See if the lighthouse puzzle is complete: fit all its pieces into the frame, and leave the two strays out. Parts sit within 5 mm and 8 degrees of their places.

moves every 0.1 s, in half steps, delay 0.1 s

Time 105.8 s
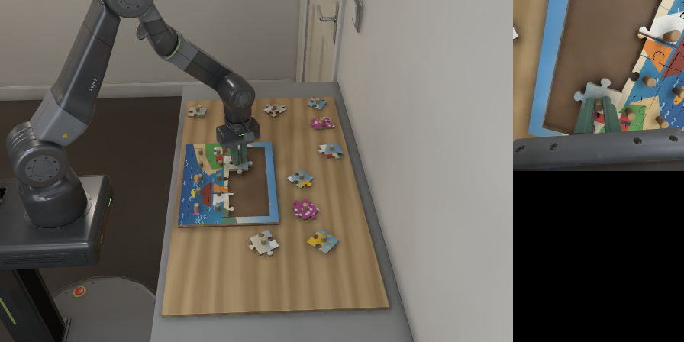C543 R489736514500600500410500456013e433604502

hold
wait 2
R498500498
hold
R498504498
R500508498
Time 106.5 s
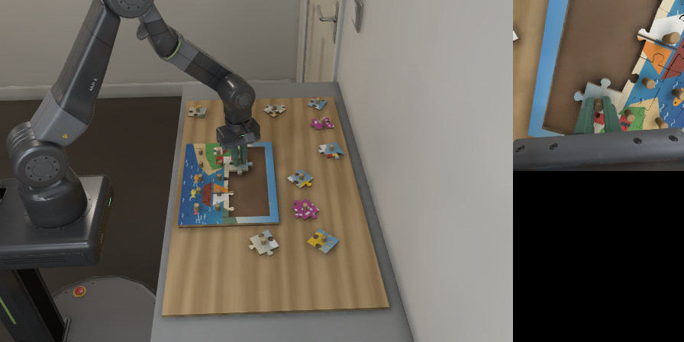C543 R489736513500600500410500456013e434604502

R500508498
R498508500
hold
R498502498
hold
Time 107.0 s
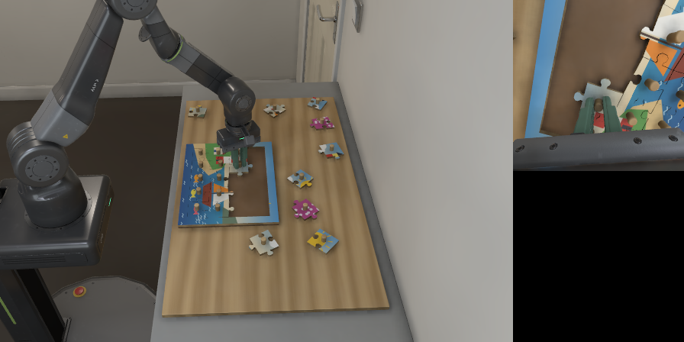C543 R489738514500600500410500456013e435605502

hold
R500498498500500500515
hold
hold
hold
hold
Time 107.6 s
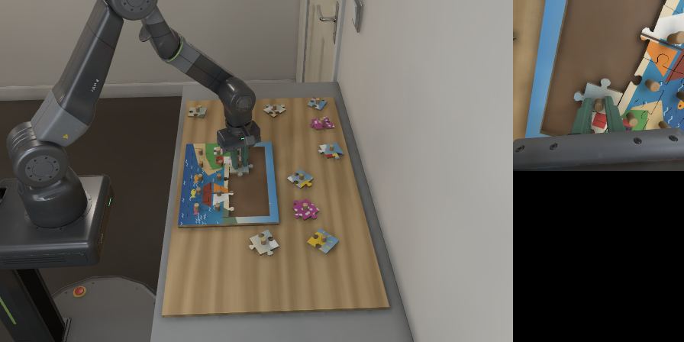C543 R489738513500600500410500456028e435605502

hold
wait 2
R498472498
R499446494
R502444475500490498500
R510458450500480500500
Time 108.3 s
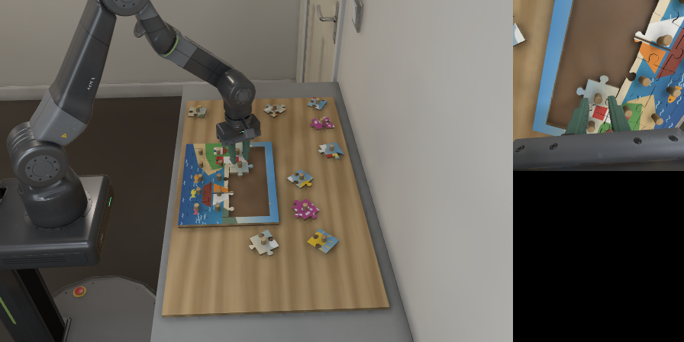C543 R489730511500600500411500454028e430600499

R518470424500470500500
R524480405500460500500
R524486393500454500500
R525492389500454500500
R527496388498454498500
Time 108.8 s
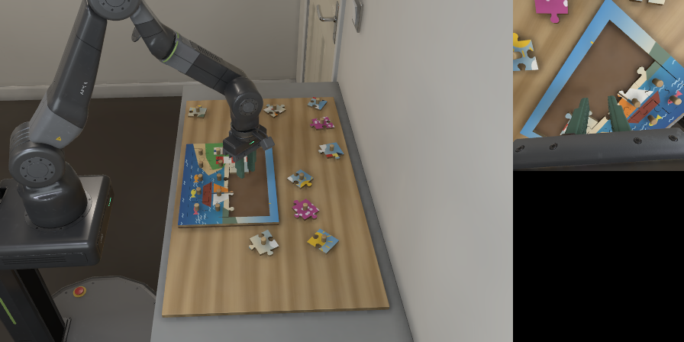C543 R495724485500600501434501425028e432598485

R527498388498452498500
R525500389498452500500
R525502389500452500500
R524504397500456500500
R520506410498462500500
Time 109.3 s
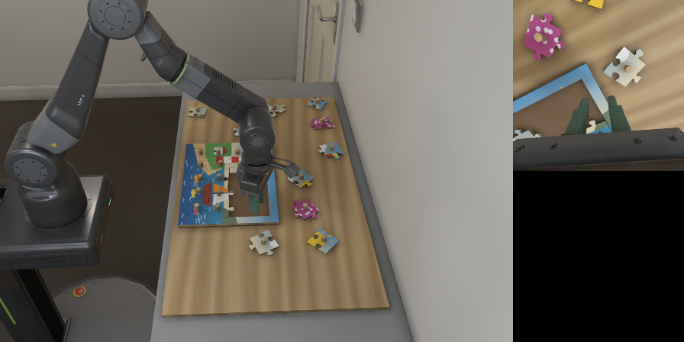C543 R503725452499600501477501403028e438601470

R516510435498470498500
R509512456498480498500
R503508479
R499502494500498500500
R498498500
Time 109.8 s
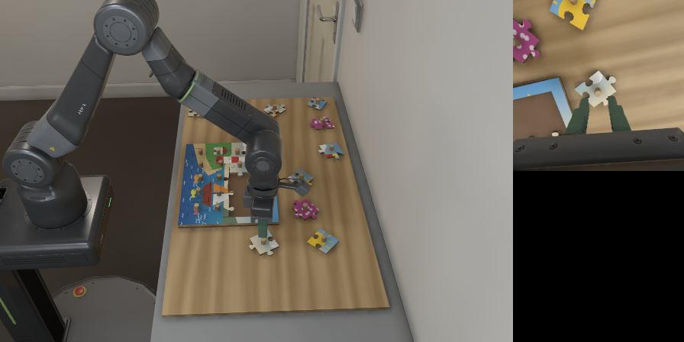C543 R505727444500600500489500401028e442604464

hold
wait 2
R498500502
R499500504
hold
hold
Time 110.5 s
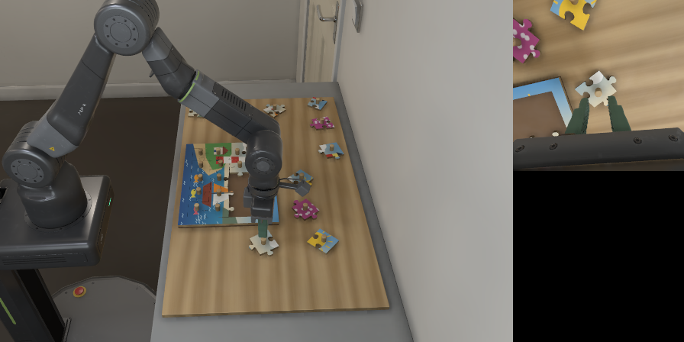C543 R505727444500600500489500401028e442604465

hold
R498524500
R498548500
R498550500
R498538500
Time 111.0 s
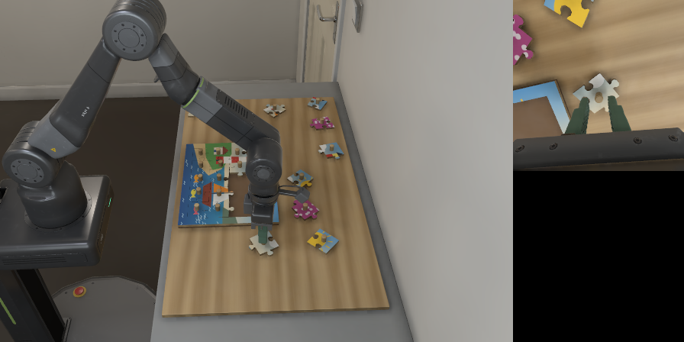C543 R505736444500600500489500401028e446608464

R498524500
R498512500
hold
hold
R498498500500500498473
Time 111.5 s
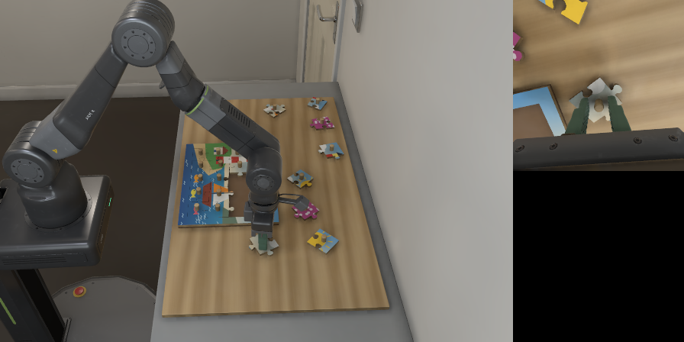C543 R505739444500600500489500401028e449610464

hold
hold
hold
hold
hold
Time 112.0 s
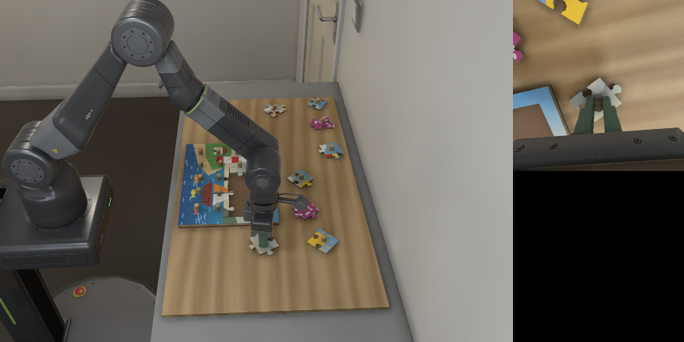C543 R505739444501600500489500401012e448610464

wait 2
R498468500
R497438505
R488442526500506500500
R480464554500514502500
R471478584500522502500
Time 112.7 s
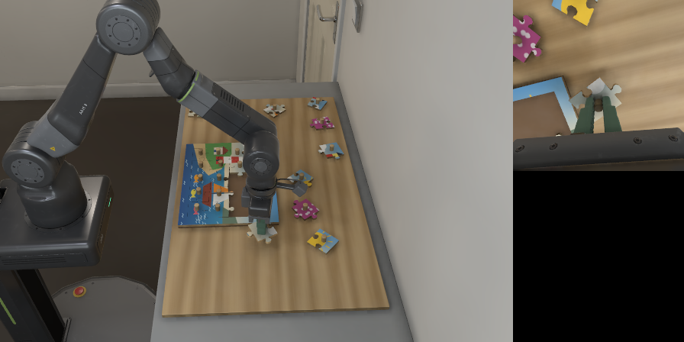C543 R503729450500600500484500401012e441603468

R464486603500528500500
R459492616500532500500
R458494620500532500500
R460498618502532500500
R461500609502530500500
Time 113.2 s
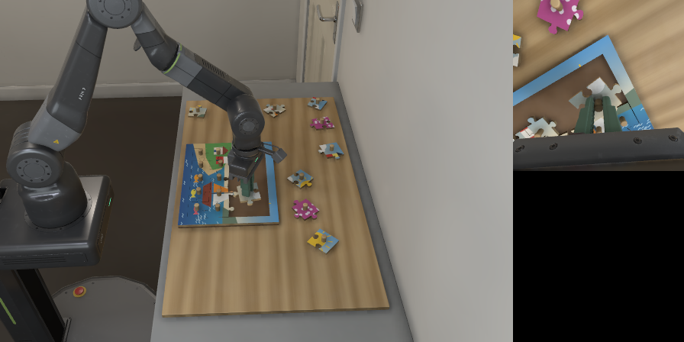C543 R492727485500600500453500412012e432598484

R468504590502524500500
R475508571502520500500
R483512545502514500500
R488518526500508500500
R494532511
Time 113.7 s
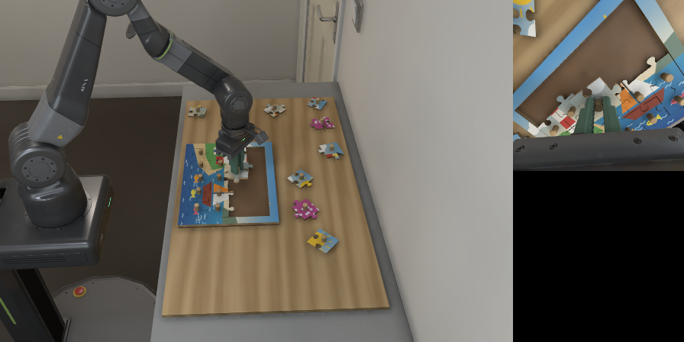C543 R488730499500600500442500419012e430598493

R498542502
R500528498
hold
hold
hold
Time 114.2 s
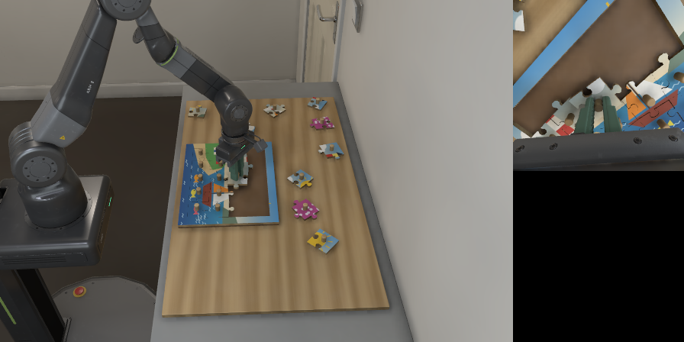C543 R487736500500600500441500419012e434601495

hold
hold
hold
R499498496
hold
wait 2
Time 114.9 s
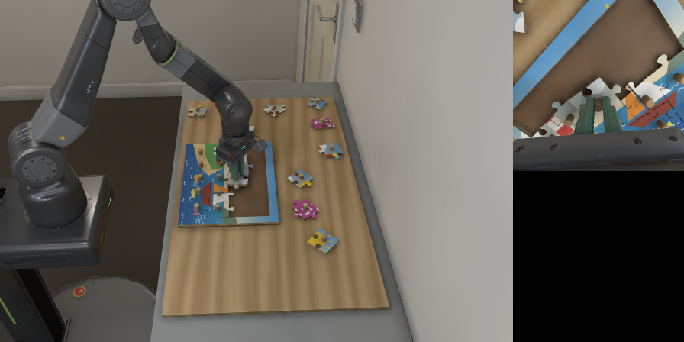C543 R488736499500600500441500419012e434601494

hold
R498500500
R498502500
R498506498
R498508498
R498508498
R496506499500498500500
R496504499
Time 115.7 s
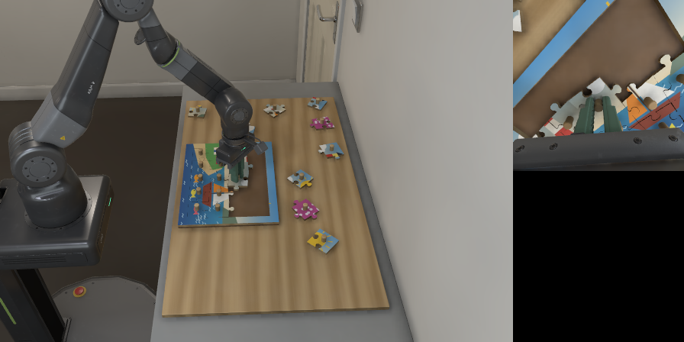C543 R488738499500600500442500419012e435603495

R498500500
hold
hold
R500500498500500500515
hold
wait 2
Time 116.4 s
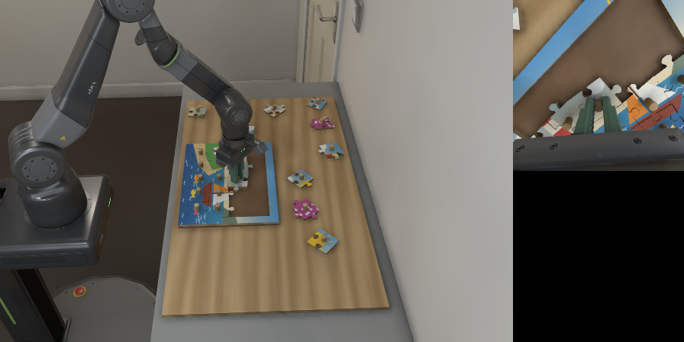C543 R487738499500600500442500418018e435603495

hold
hold
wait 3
R498470500
R499446504502498500500
R504446524502488500500
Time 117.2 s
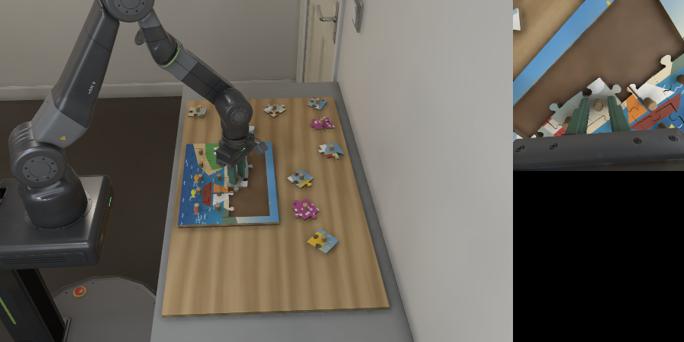C543 R488734500500600500442500418027e432600494

R514460548500476500500
R525472579498464500500
R530480599500456500500
R534486610500450500500
R534490614500446500500
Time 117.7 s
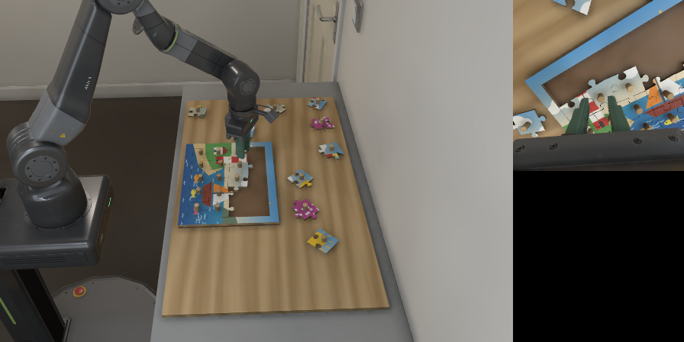C543 R494725519500600500470500405027e431602503

R534494616502446500500
R534496616502446500500
R534498616500446500500
R534500616500446500500
R536502616502446500500
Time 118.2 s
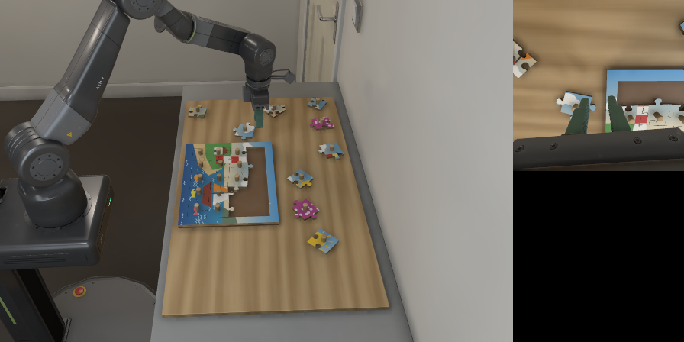C543 R505724552500600499522499403027e436616520

R536502614502446500500
R533504604502450500500
R527504593502456500500
R521508570502468498500
R513510545502478498500
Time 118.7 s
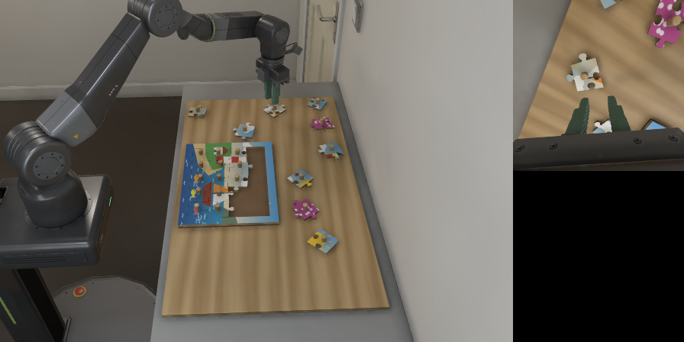C543 R515726581500600499564500423027e442635535

R505506519
hold
R498498498
R498498498500500500500
hold
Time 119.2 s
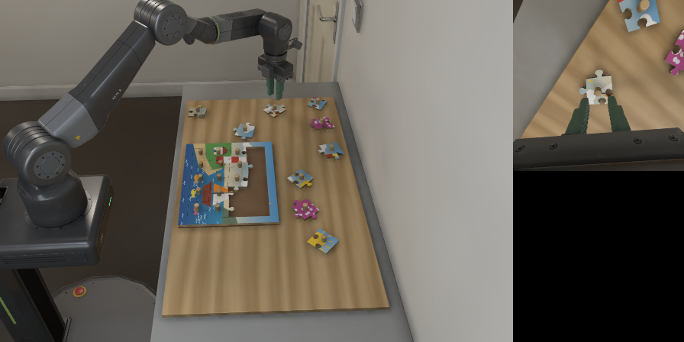C543 R516727585500600500569500428027e443638536

R500498498
hold
R498502498
R498522498
R500544498
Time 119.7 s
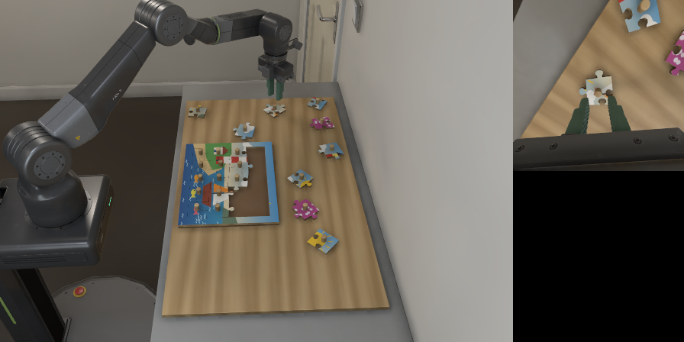C543 R516730585500600500569500428027e443640537

R500548498
R498538498
R498524498
R498510498
R498502498
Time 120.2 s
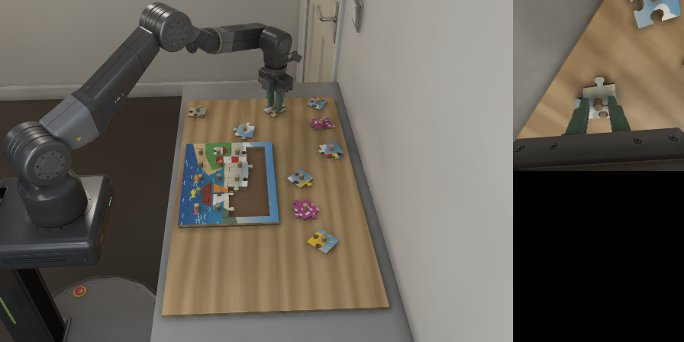C543 R516739585500600500569500428027e445644538

hold
R498498498500500500473
hold
hold
hold
hold
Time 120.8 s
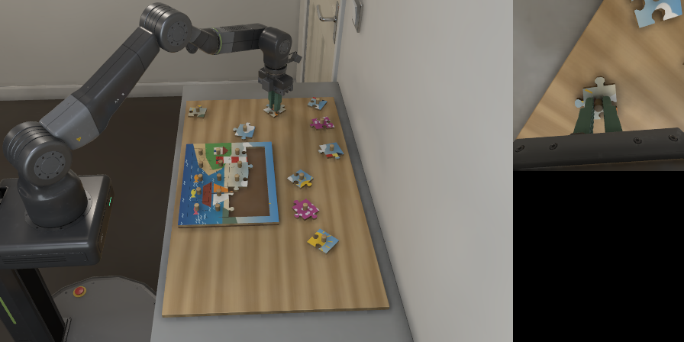C543 R516739585500600500569500428012e445644538

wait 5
R497498496
hold
hold
hold
R498466498
R497436494502502500500
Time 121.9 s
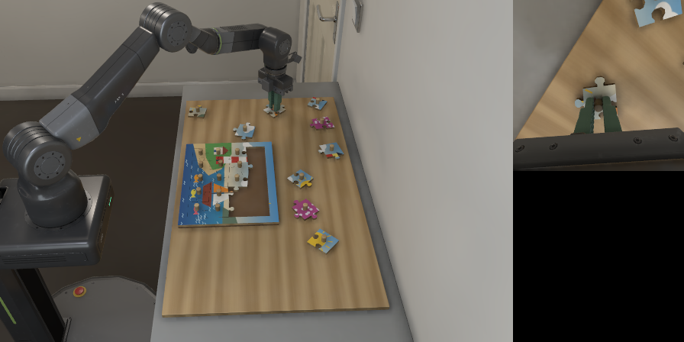C543 R516737585500600500569500428012e444643538

R492442473502516500500
R486468448500532500500
R480482422500548500500
R475486405500560500500
R473488393500568500500
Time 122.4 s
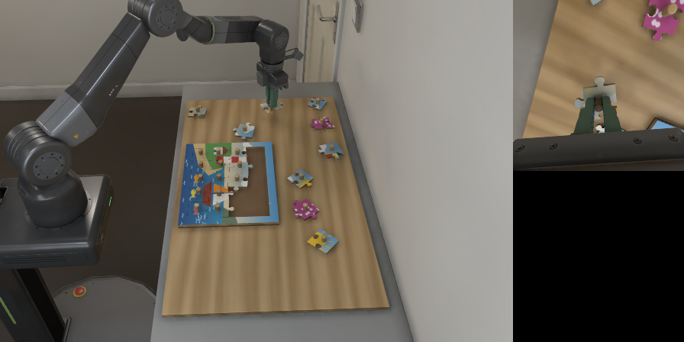C543 R512728569500600501540500408012e440626528

R472492387498572500500
R470494385498572502500
R470494385500572502500
R470494385500574500500
R470496385500574500500
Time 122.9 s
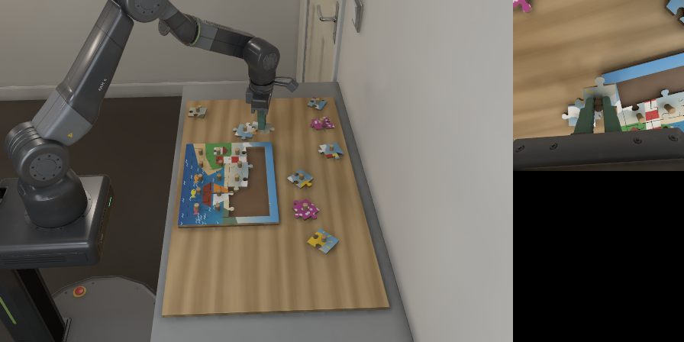C543 R503726538500600501471501404012e436610511

R470498387498572500500
R470500387498572500500
R470500387500572500500
R470500387500572500500
R471502391500570500500
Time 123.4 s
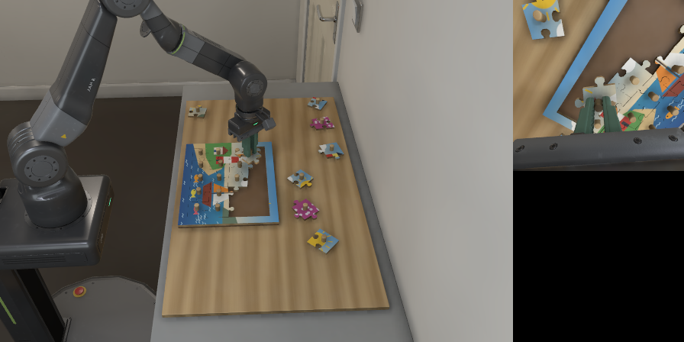C543 R495727507500600501416500446012e432601496

R474504399498566500500
R476504415498556500500
R482504434500542500500
R487508455500528500500
R492514475498516500500
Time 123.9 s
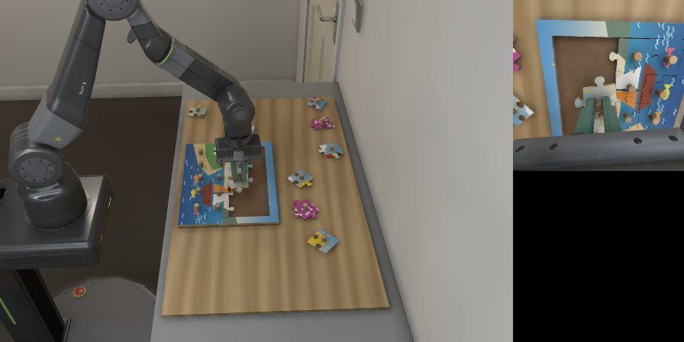C543 R489728486500600501400500490012e431598486

R496530488
R497540496500502500500
R498528500
R498508500
hold
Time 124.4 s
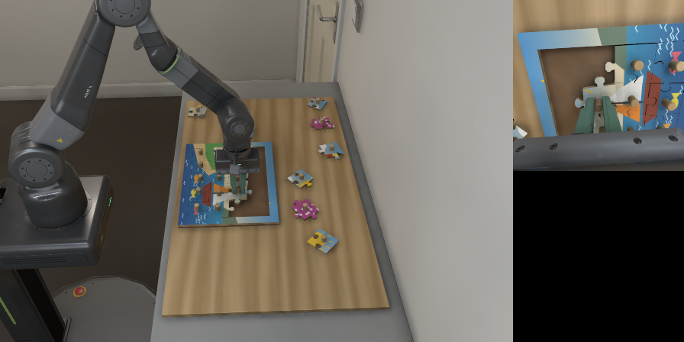C543 R489736485500600500400500493012e436601487

hold
hold
hold
hold
R498500500
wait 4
R500500500
R500502500
R498506500
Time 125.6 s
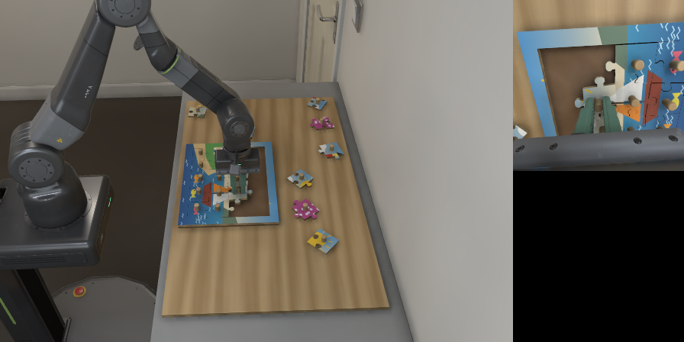C543 R489736485500600500400500493012e436601487

R498508498
R498508498
R498506498
hold
hold
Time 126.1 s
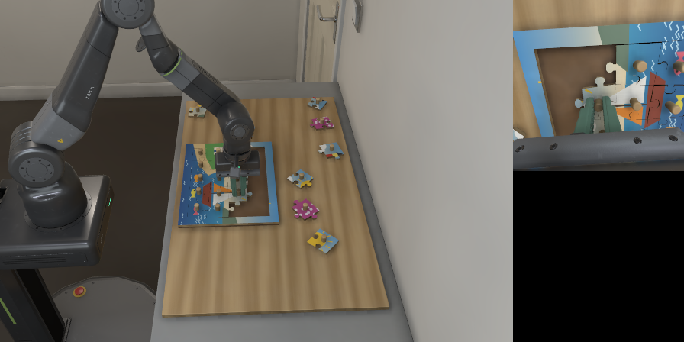C543 R489738485500600500400500493012e437602487

hold
R498500500500500500515
hold
hold
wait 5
R500470498
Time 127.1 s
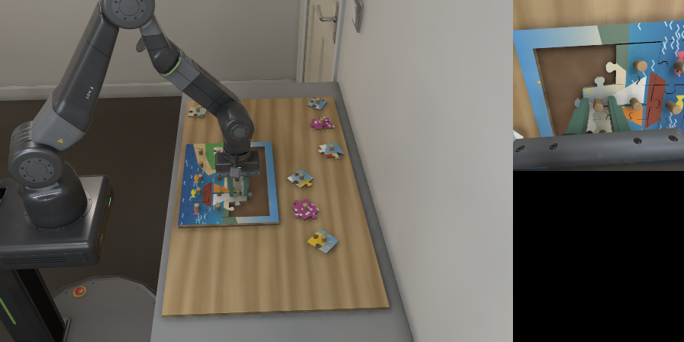C543 R489737485500600500400500493027e437602487

R496446503500498500500
R488448524500486500500
R479462550500474500500
R470474578500460500500
R460480595500448500500
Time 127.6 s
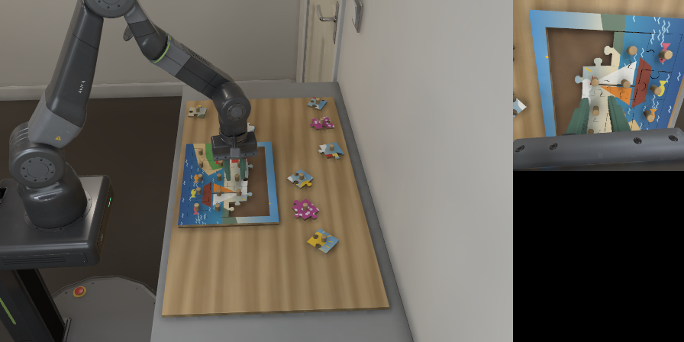C543 R485727496500600500403500474027e427596490

R454486608500442500500
R455490612502438500500
R455492614502438500500
R453494615500438500500
R453496615500438500500
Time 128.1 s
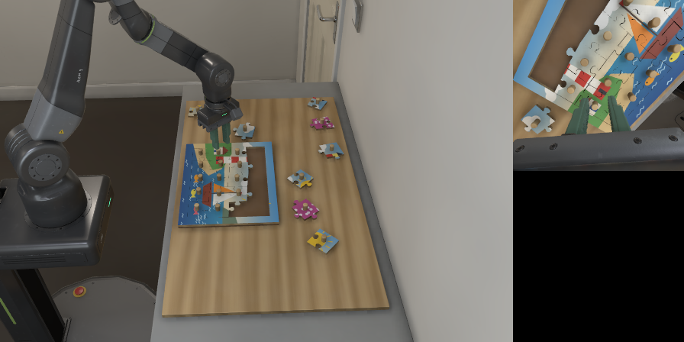C543 R474724527501600499434500425027e418595504

R455498614502438502500
R455500612502438502500
R455502612500438500500
R455502614500438500500
R455504612502438502500
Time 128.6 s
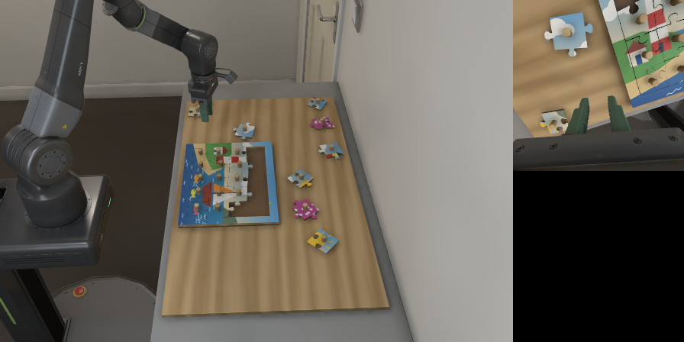C543 R462725559500600499488499401027e411600519

R458504604502444502500
R463506589502452500500
R472508567502462500500
R481510544500474500500
R491506522500488500500
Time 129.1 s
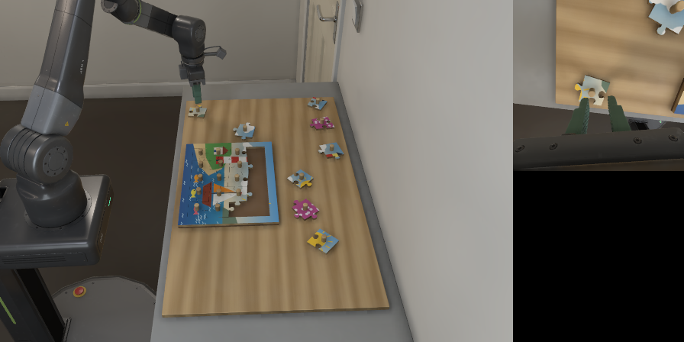C543 R453727582500600499529499404027e407606531

hold
hold
hold
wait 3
R499500496
hold
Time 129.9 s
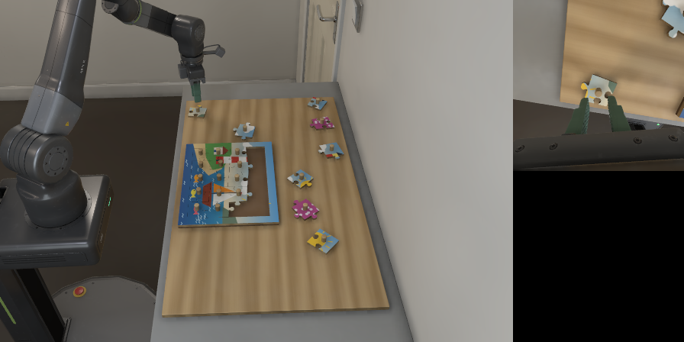C543 R453727583500600500530500405027e407606532

hold
hold
R498524498
R498548498
R500550498
R500538498
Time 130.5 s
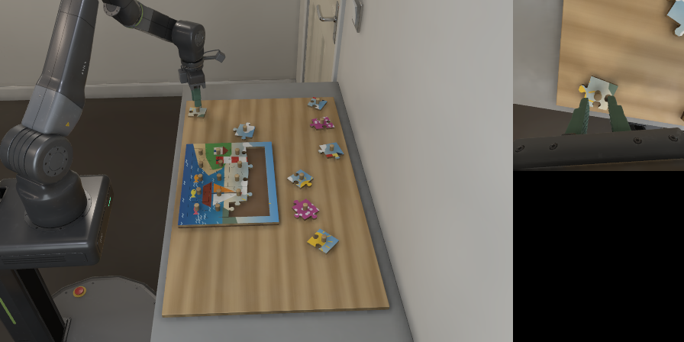C543 R453734583500600499530499405027e409610535

R500524498
R498512498
hold
hold
R500498498502500500473
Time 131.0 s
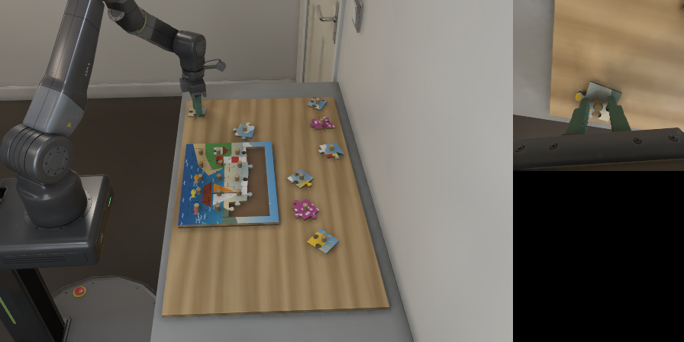C543 R453739583500600500530499405027e410612537

hold
hold
hold
hold
hold
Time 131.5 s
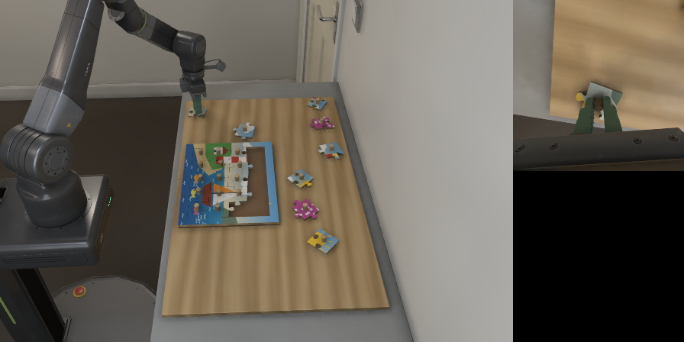C543 R453739583500600500530500405013e410612537

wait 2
R498466498
R501438494
R508446470500508500500
R518470445500520500500
R529482416500530500500
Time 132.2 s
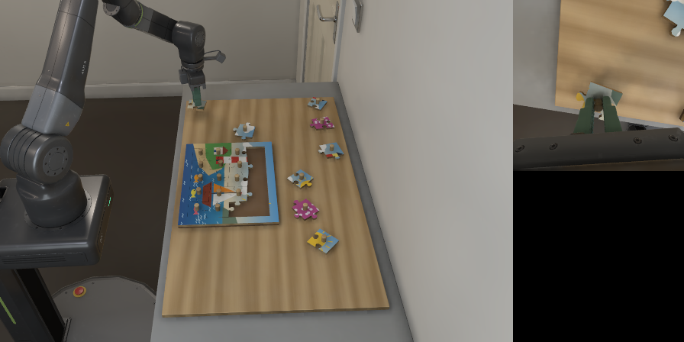C543 R455730578500600500526500403013e409605529

R536486395500538500500
R540490382500542500500
R541492376498544500500
R541494374498546500500
R541496374498546500500
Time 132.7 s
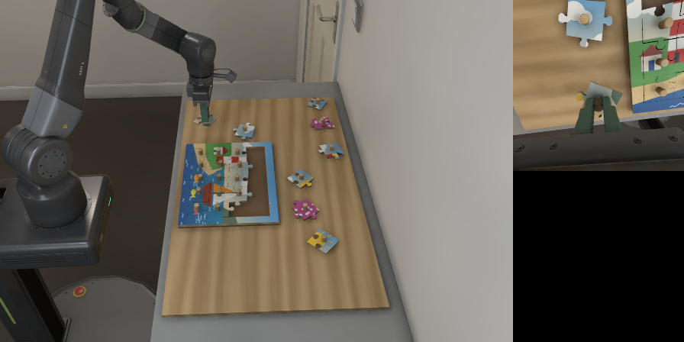C543 R466727545500600500483500401013e414598513

R541496376500544500500
R543496376500544500500
R543500374498544498500
R543500374498546498500
R543500374498546500500
